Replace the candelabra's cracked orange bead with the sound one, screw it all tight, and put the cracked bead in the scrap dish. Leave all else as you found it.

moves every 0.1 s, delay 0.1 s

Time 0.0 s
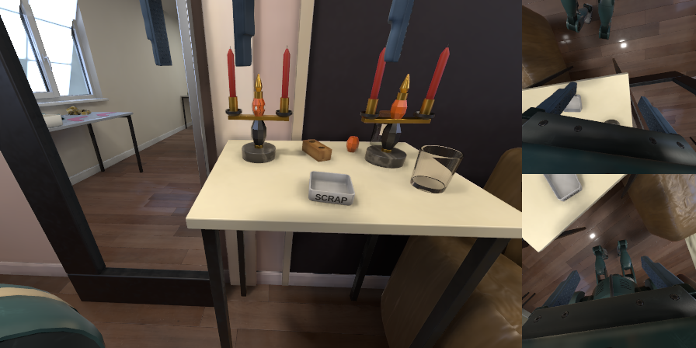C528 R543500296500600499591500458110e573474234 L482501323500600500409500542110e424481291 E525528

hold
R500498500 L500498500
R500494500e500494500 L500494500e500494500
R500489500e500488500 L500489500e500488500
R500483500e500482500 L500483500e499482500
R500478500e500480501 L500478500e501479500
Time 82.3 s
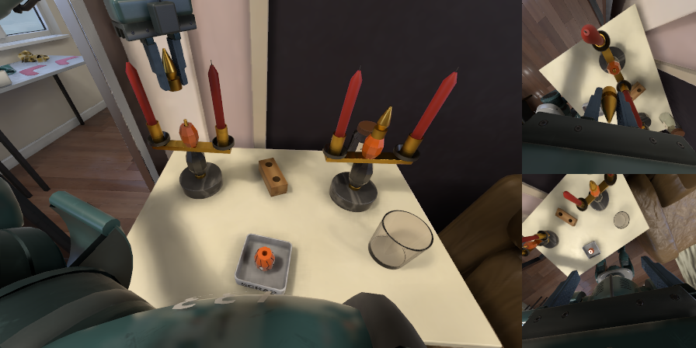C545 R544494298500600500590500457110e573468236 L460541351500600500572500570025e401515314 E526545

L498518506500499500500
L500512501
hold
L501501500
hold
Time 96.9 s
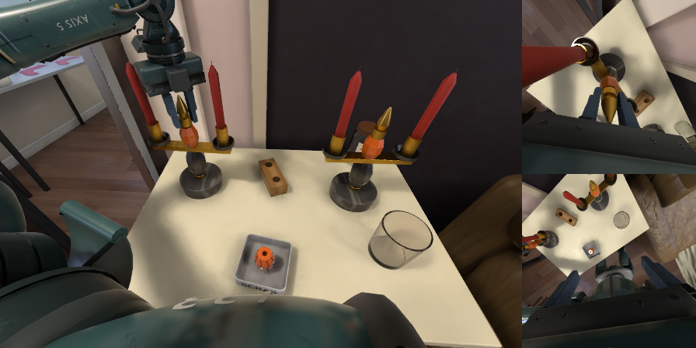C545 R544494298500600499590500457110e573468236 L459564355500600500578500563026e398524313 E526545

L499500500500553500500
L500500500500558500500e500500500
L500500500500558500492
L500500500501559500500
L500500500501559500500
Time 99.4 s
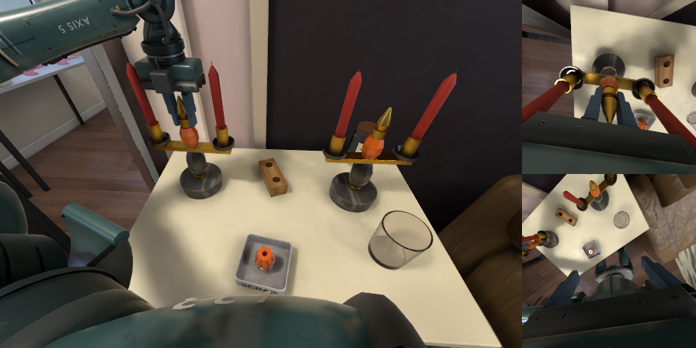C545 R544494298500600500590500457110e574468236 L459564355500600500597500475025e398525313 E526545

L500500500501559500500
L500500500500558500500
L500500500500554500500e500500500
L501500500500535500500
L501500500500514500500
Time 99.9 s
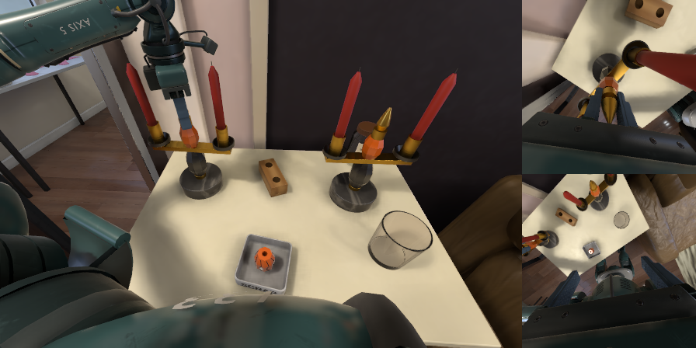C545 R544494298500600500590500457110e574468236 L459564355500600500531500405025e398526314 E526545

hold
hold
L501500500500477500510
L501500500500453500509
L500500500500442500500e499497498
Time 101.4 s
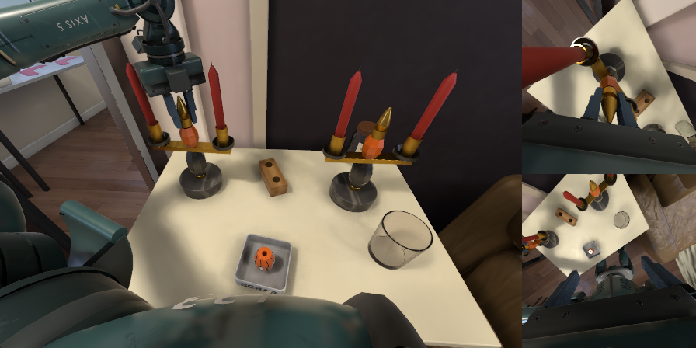C545 R544494298500600500590500457110e573468236 L459564355500600500584500554025e398524313 E526545

L500501500500559500500
L500501500501559500493e499500499
L500501500501559500504
L500501500500559500500
L500501500500558500500
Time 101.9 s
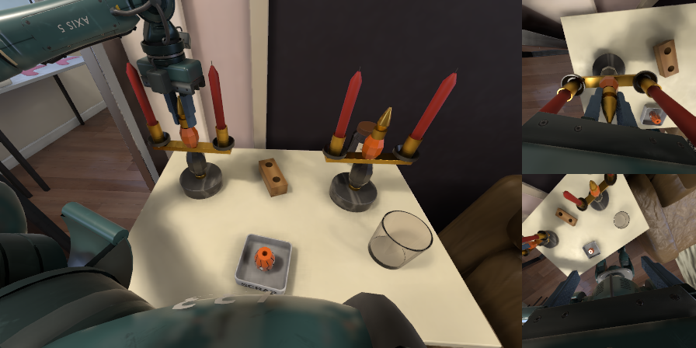C545 R544494298500600500590500457110e574468236 L459564355500600500589500454025e398524313 E526545

L500501500500558499500
L501501500500551499510e500500500
L501501500500512500509
L501499500500469500500
L500500500500446500500
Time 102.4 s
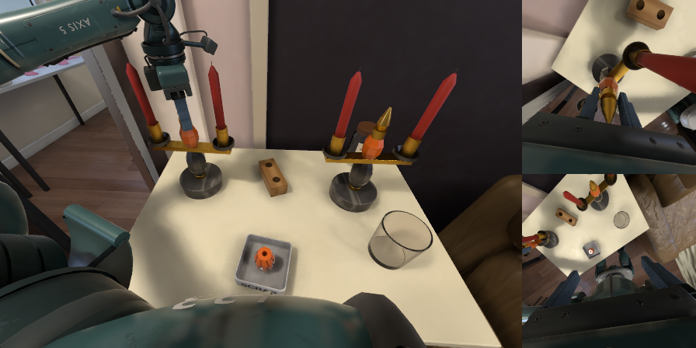C545 R544494298500600500590500457110e574468236 L459564355500600500546500411034e398525313 E526545

L500500500500442500500
L500500500500442500500e499496498
L500500500499442500500
L500499500499442500500
L499500500500441500500
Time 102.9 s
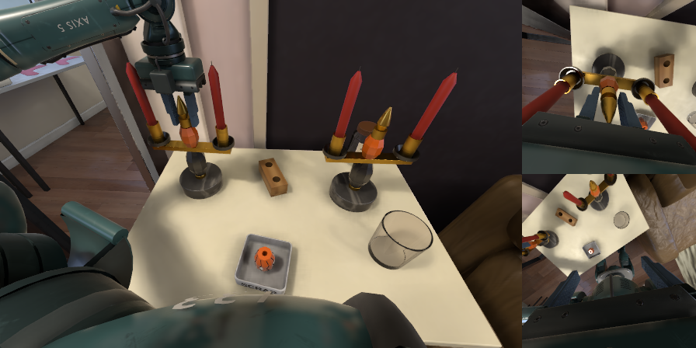C545 R544494298500600499590500457110e574468236 L459564355500600500600500494034e398524313 E526545

L500500500500441500500
L500500500500450500485e500497499
L500500500500489500500
L500500500500530500500
L500500500500553500500
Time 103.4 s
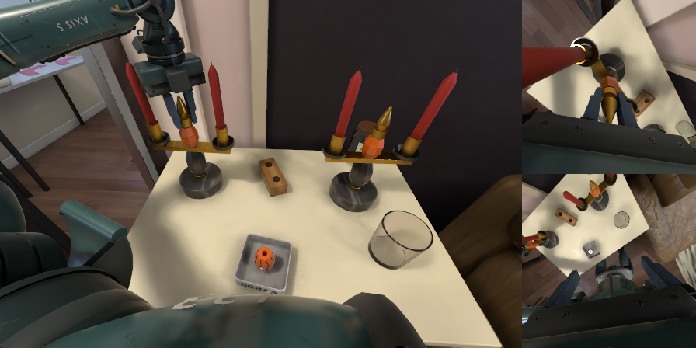C545 R544494298500600499590500457110e573468236 L459564355500600500585500553025e398524313 E526545

L500500500500558500500
L500500500500559500492e500500500
L500500500501559500500
L500500500501558500500
L500500500501558499500
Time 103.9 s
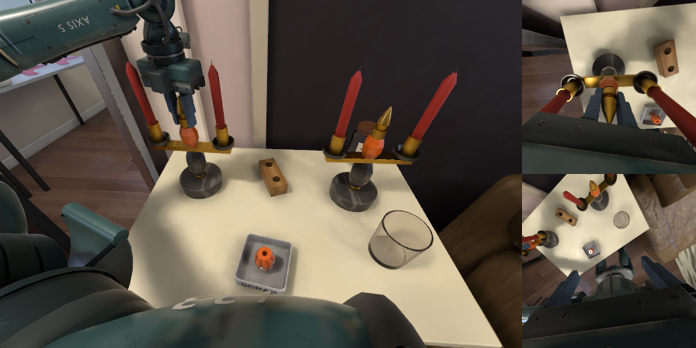C545 R544494298500600499590500457110e573468236 L459564355500600500589500454025e398524313 E526545

L500500500500558499500e499499499
L501500500500551500510
L501500500500512500509
L500500500500470499500
L500500500500447499500
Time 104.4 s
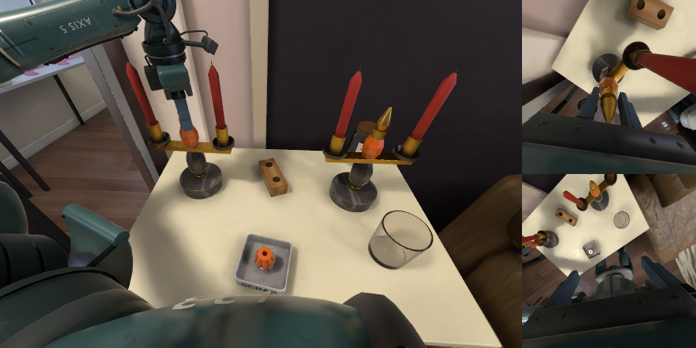C545 R544494298500600500590500457110e573468236 L459564355500600500546500411034e398525314 E526545

L500500499500442500500
L500500500499441500500e500496499
L500500500499442500500
L500500500500442500500
L500500500500441500500
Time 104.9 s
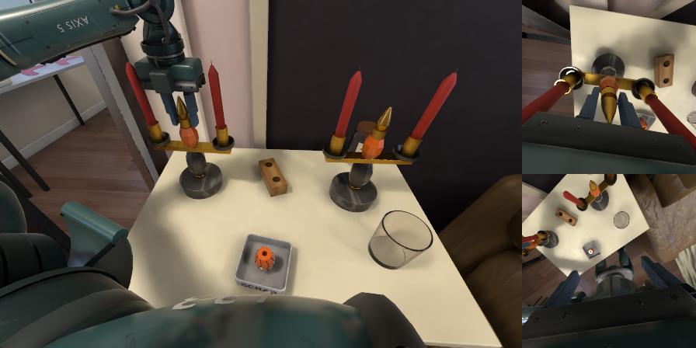C545 R544494298500600499590500457110e573468236 L459564355500600500600500495034e398524313 E526545

L500500500499442500500
L500500500499449500485
L500500500500488500500e501497500
L500500500500531500500
L500500500500554500500
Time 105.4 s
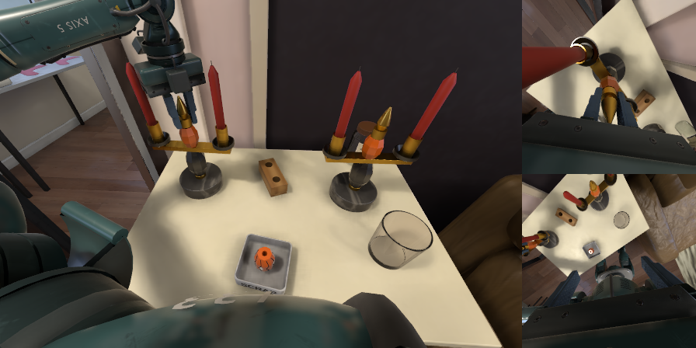C545 R544494298500600499590500457110e573468236 L459564355500600500584500554025e398524313 E526545

L500500500501558500500
L500500500501558500492
L500500500501558500500e500500500
L500500500501559500500
L500500500501558500500
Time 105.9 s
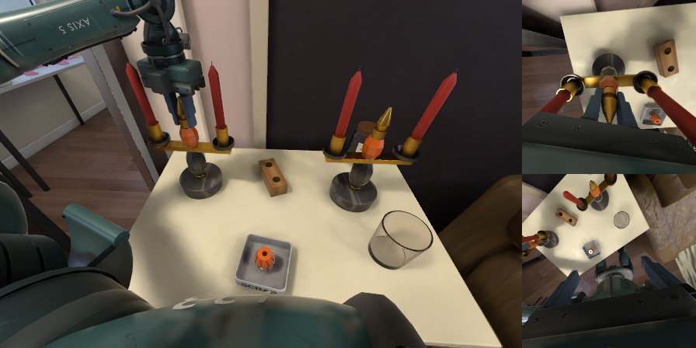C545 R544494298500600499590500457110e574468236 L459564355500600500589500454025e398525313 E526545

L500500500500558500500
L501500500500551500510e500499500
L501500500500512500509
L501500500500469500500
L500500500500446500500
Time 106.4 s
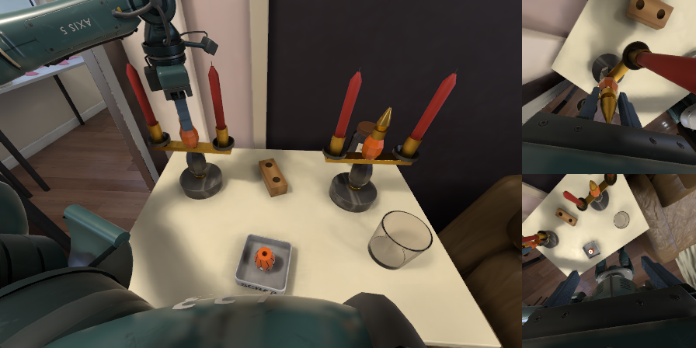C545 R544494298500600500590500457110e574468236 L459564355500600500546500411034e398525314 E526545

L499500500500442500500
L499500500500442500500e499497498
L500500500500442500500
L501500500500441500500
L500500500499442500500
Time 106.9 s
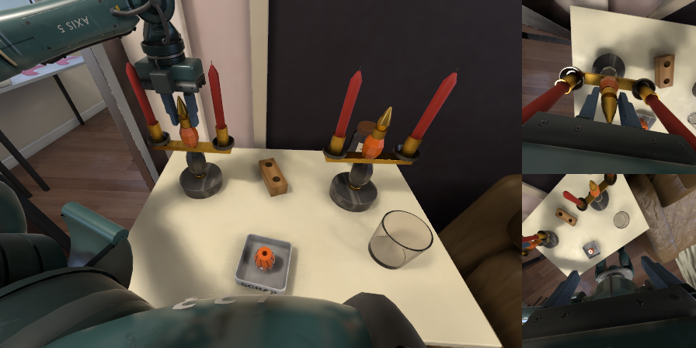C545 R544494298500600499590500457110e573468236 L459564355500600500600500494034e398524313 E526545

L500500500499442500500e499498499
L500500500500449500485
L500500500500488500500
L500501500500530500500
L500500500500553500500
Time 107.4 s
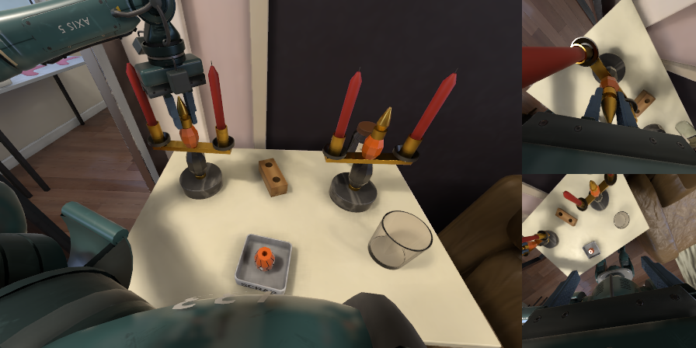C545 R544494298500600500590500457110e574468236 L459564355500600500585500553024e398524313 E526545

L500500500500558500500e500500500
L500500500501559500494
L500500500501558500500
L500500500501558500500
L500500500501558499500e499500499
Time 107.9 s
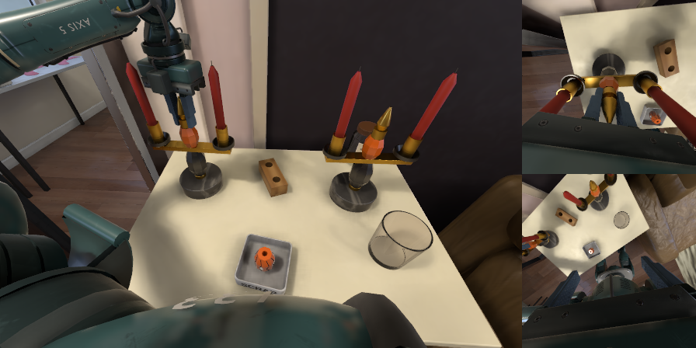C545 R544494298500600499590500457110e574468236 L459564355500600500589500455024e398525313 E526545

L501500500501559499500
L501500500501554499500
L501500500500535499500
hold
hold
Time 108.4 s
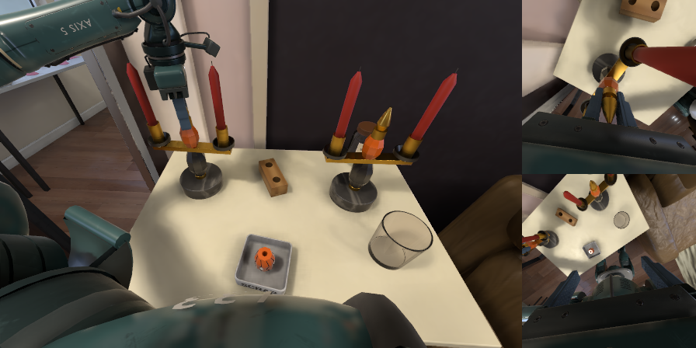C545 R544494298500600499590500457110e574468236 L459564355500600500526500404024e398526314 E526545

L500500500500500499500
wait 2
L501500500500477499510
L501500500500454500500e499496498
L500499500500443500500
L500498500500442500500
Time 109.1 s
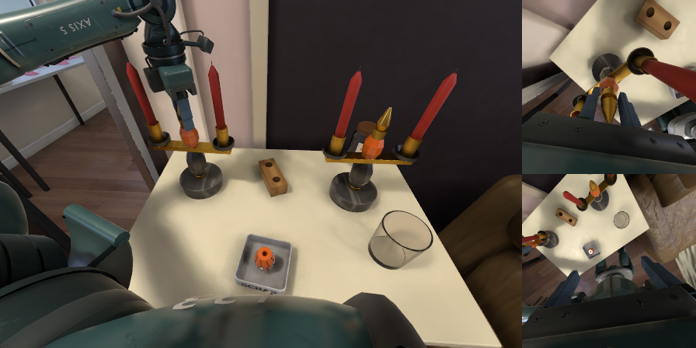C545 R544494298500600499590500457110e574468236 L459564355500600500563500422034e398525314 E526545

L500499500500441500500
L500500500500441500500
L500500500500442500500e500496499
L499499500499442500500
L500498500500442500500
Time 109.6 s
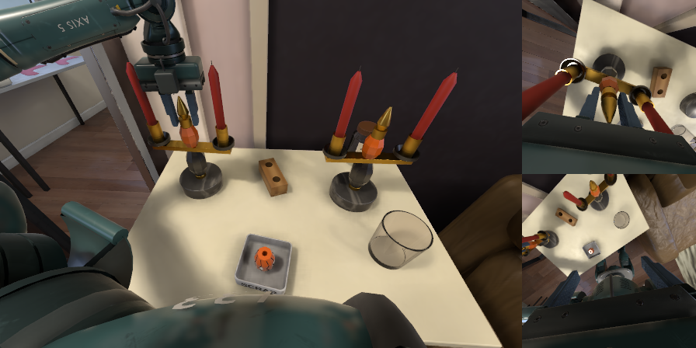C545 R544494298500600499590500457110e573468236 L459564355500600500599500516034e398524313 E526545

L500499500500449500485
L500500500500488500500
L500500500500531500500
L500500500500554500500e500500500
L500500500500558500500
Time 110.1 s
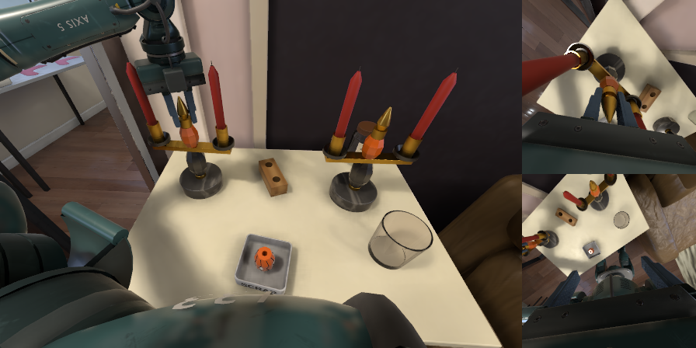C545 R544494298500600499590500457110e573468236 L459563355500600500593500536025e398524313 E526545

L500500500500558500492
L500500500500558500500
L500500500501559500500e499500499
L500500500501558499500
L500500500500558499500
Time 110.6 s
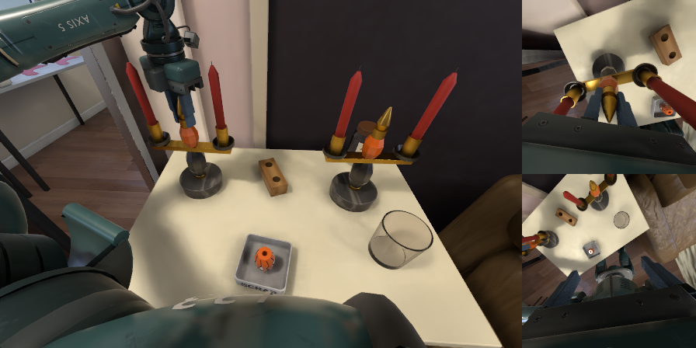C545 R544494298500600499590500457110e573468236 L459563355500600500578500437025e398525313 E526545

L500500500500551500510
L500500500500512500509
L500500499500470500500e500496499
L500500500500447499500
L500500500500442499500
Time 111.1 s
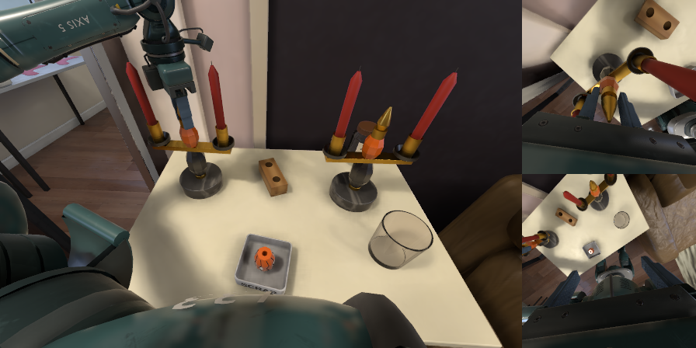C545 R544494298500600499590500457110e573468236 L459563355500600500563500422034e398525313 E526545

L500501500499442500500
L500500500499441501500
L500500500500442500500
L500500500500441500500e500496499
L500500500500442500500
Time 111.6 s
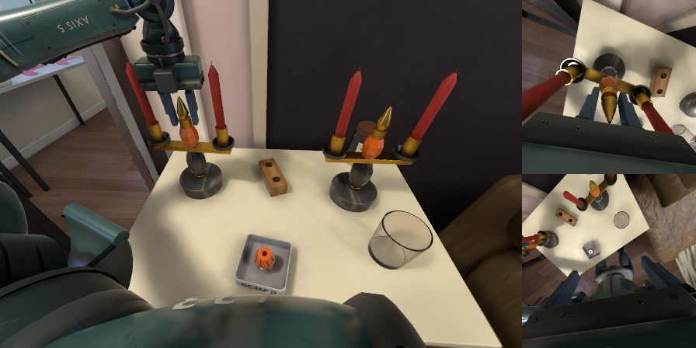C545 R544494298500600499590500457110e573468236 L459564355500600500599500516034e398525313 E526545

L500499500499446500479
L500500500499465500500
L500501500
L500503500
L500505500500502500500
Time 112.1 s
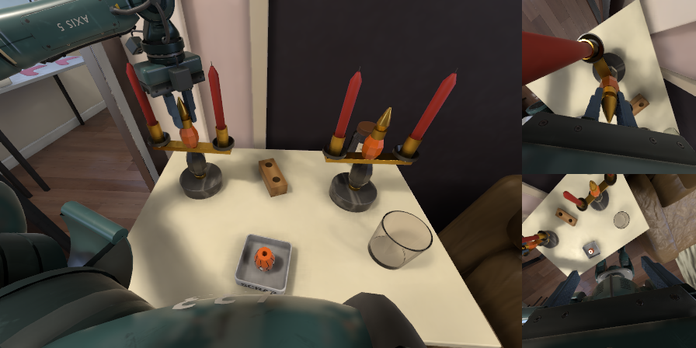C545 R544494298500600500590500457110e574468236 L459564355500600500571500571024e398524313 E526545

L499509500500508500500
L499513500500516500500
L499513500500532500500
L499513500500547500500e499502499
L499513500499554500500
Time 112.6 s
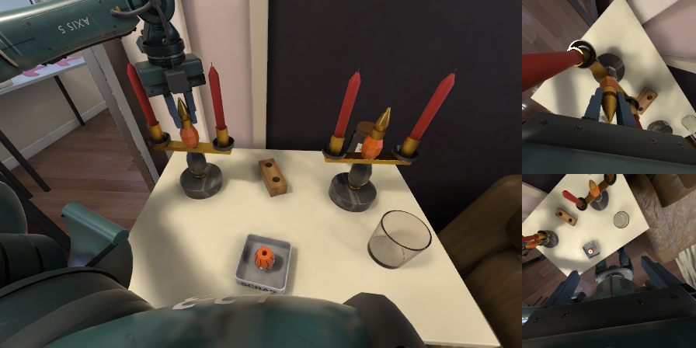C544 R544494298500600500590500457110e574468236 L459564355500600501590499544024e398525314 E526545

L500513500500556501500
L500513500500555501500
L500513500499556500500
L500513500499556500500
L500513500499556501500e498503499
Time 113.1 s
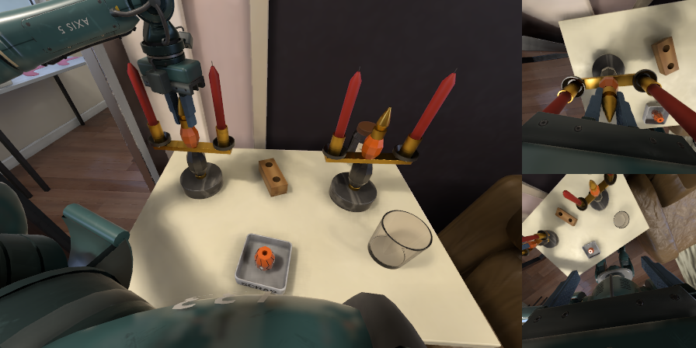C544 R544494298500600500590500457110e574468236 L459564355501600501587500450024e398525314 E526545

L500513500499556501500e500501500
L500512500499552501500e500501500
L500506500499534501500
L500501500499511501510
L500500500499481501500
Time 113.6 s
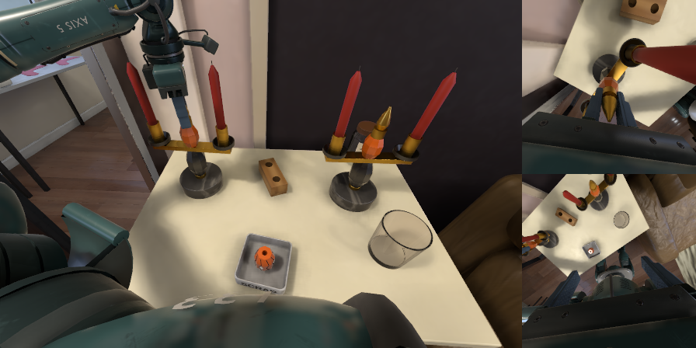C545 R544494298500600500590500457110e574468236 L459564355501600500528500404024e398525313 E526545

L501499499499457501500
L500499499499444500500
L500500500500442500500
L500501501500442500500e500496499
L500500500500442500500
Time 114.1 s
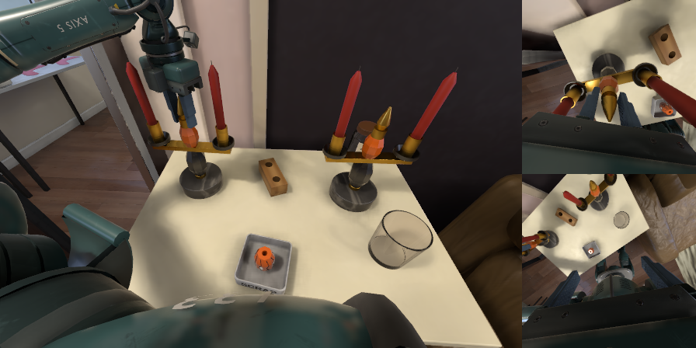C545 R544493298500600499590500457110e573468236 L459564355500600500589500454034e398525313 E526545

L500500500499441500500
L500500500499442500500
L500501500499442500500
L500500500500445501480e500496499
L500500500500465501500
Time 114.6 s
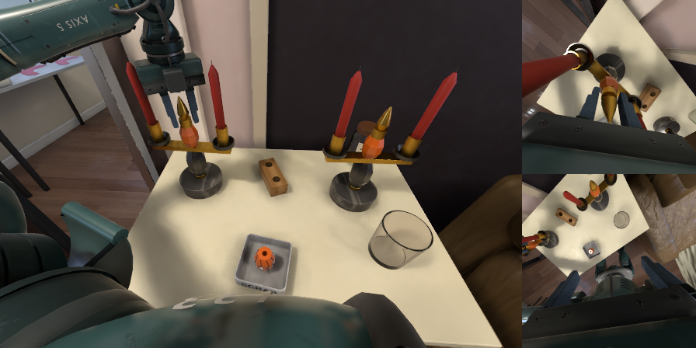C545 R544494298500600499590500457110e573468236 L459564355500600500585500553032e398524313 E526545

L500500500500486500500
L500502500
L500504500500502500500
L500508500500508500500
L500512500500517500500
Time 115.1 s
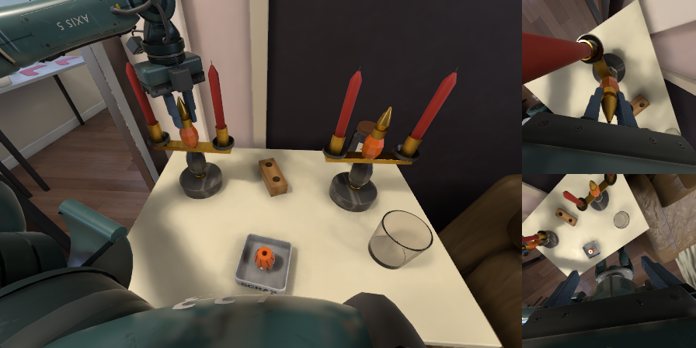C545 R544494298500600500590500457110e573468236 L459564355500600500572500569025e398523313 E526545

L500513500500532500500
L500513500500547500500
L500513500500554500500
L500513500499556500500e498503499
L500512500499556500500e498503499
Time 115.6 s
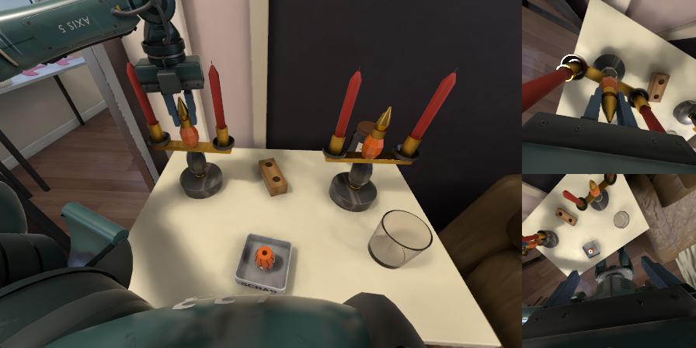C544 R544494298500600500590500457110e573468236 L459564355500600501600500507025e398524314 E526545

L500512500499556500500e498503499
L500512500499555500500e498504499
L500501502500498500500
hold
hold
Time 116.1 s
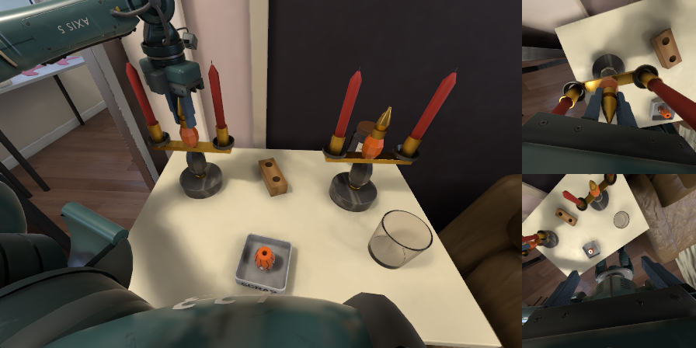C545 R544494298500600499590500457110e574468236 L459564355500600501591500459024e398524313 E526545

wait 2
L500502499
L500506499
L500510499500501500500
L500513499499503500500
L499514499499506500500
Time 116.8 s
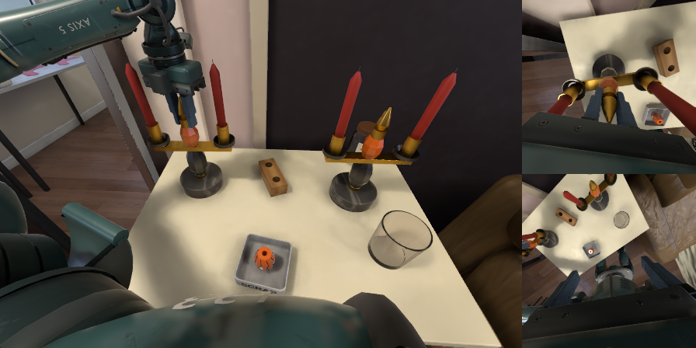C545 R544494298500600500590500457110e573468236 L459564356500600502592501460024e398525314 E526545

L499514499498508500500
L499514499498509500500
L500514499498509501500
L500514499498510501500
L500514499498510501500
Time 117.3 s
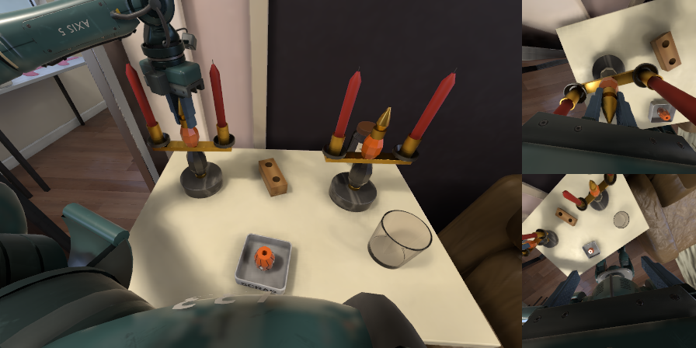C544 R544494298500600500590500457110e573468236 L459565356501600502586501450024e397525314 E526545

hold
hold
hold
L500514499498505501500
L500514499498509501500
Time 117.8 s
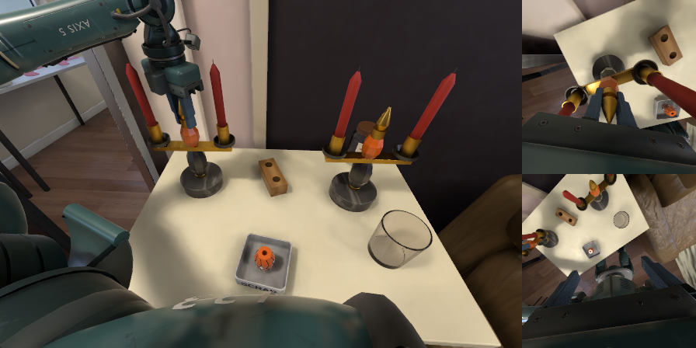C544 R544494298500600500590500457110e574468236 L459565356501600502582501443024e398525314 E526545

L500513499498511501500
L500513500499511501500
L499513499499511501500
L499513499499511501500
L499513500498511501500
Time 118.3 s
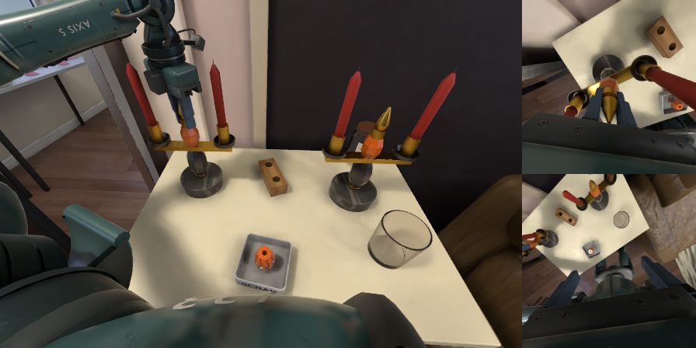C544 R544494298500600500590500457110e573468236 L459565356501600502573501432024e397526314 E526545

L499513500498510501500
L499513500498508501500
hold
hold
L499507500
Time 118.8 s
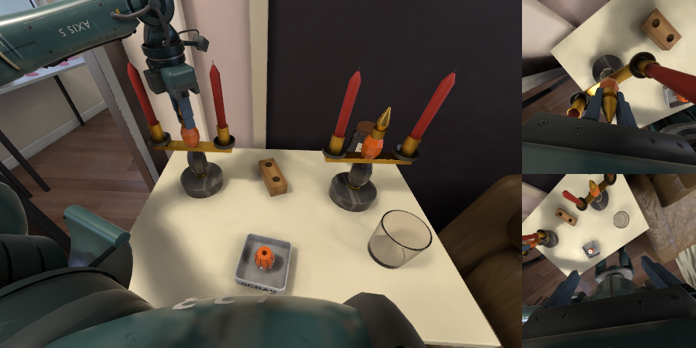C544 R544494298500600500590500457110e573468236 L459565356501600502565501424023e397526314 E526545

L499501500499502501527
L499500500
hold
L500499499
hold
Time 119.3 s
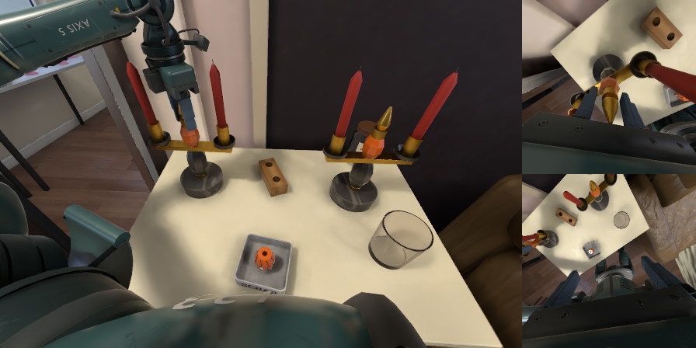C545 R544494298500600499590499457110e573468236 L459564355501600501564501424046e398526313 E526545

hold
hold
hold
L500499500
L500493500
L500485500
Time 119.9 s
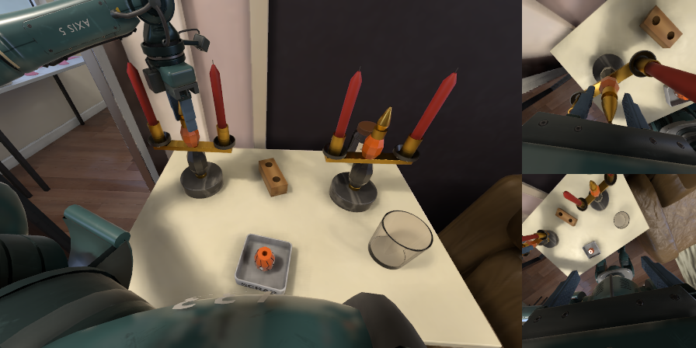C545 R544494298500600500590500457110e573468236 L459564355500600501564501423050e398526313 E526545

L500473500e505489502
L500462500e507483502
L500453500
L499451498499500501500
L497451494e509479500
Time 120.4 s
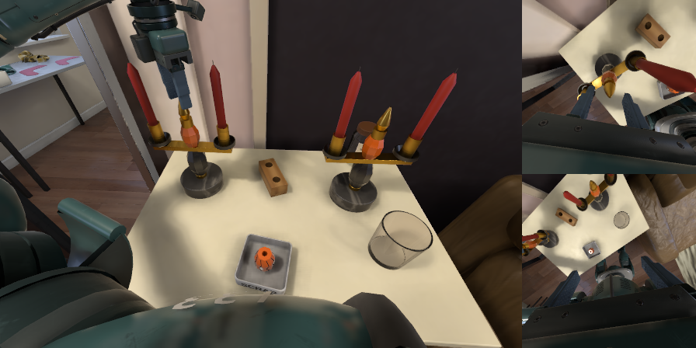C545 R544494298500600500590500457110e574468236 L459549355501600501564501423050e400520314 E526545

L495453489e505470491
L492456483e499465481
L491461480e497465476
L493472484e497473479
L495483490e499482485
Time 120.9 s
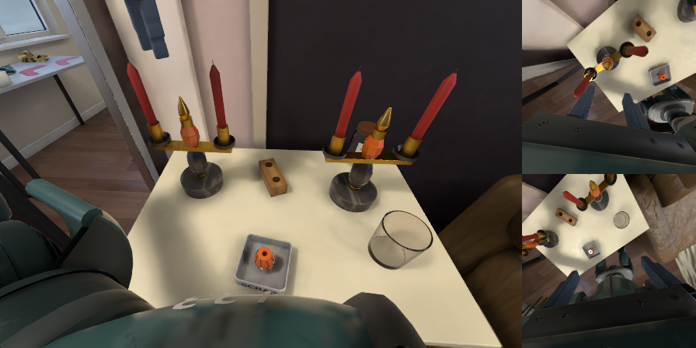C545 R544494298500600499590500457110e574468236 L456525349500600500564500423050e402504308 E526545

L497493496499501500500e499492493
L499498499
hold
hold
hold
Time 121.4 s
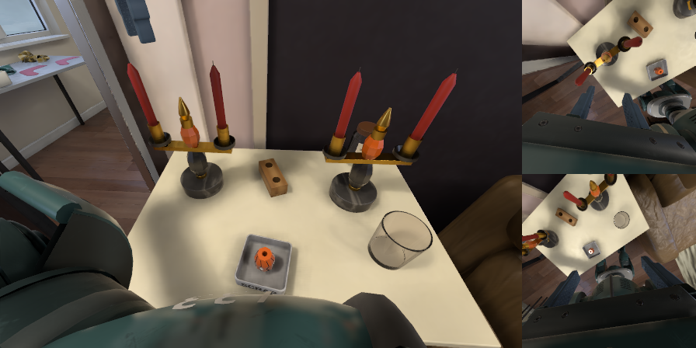C545 R544494298500600499590500457110e574468236 L455520346500600500564500423050e402500305 E526545

hold
hold
hold
hold
hold
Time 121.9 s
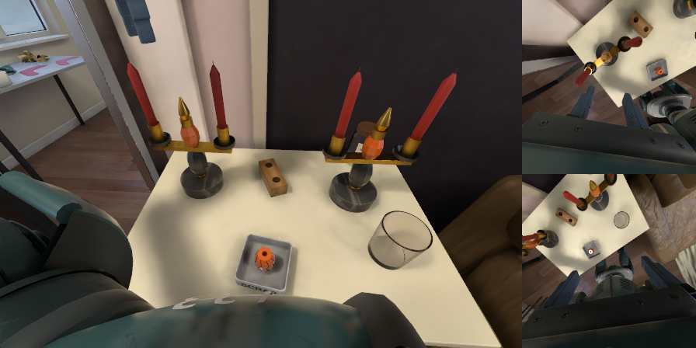C545 R544494298500600500590500457110e574468236 L455520346500600500564500423050e402500305 E526545

hold
hold
hold
hold
hold
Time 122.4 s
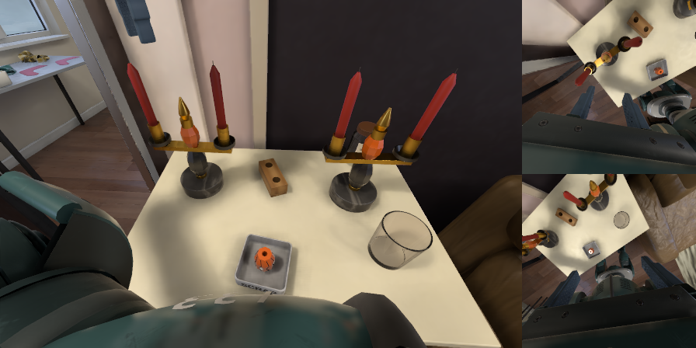C545 R544494298500600500590500457110e574468236 L455520346500600500564500423050e402500305 E526545

done
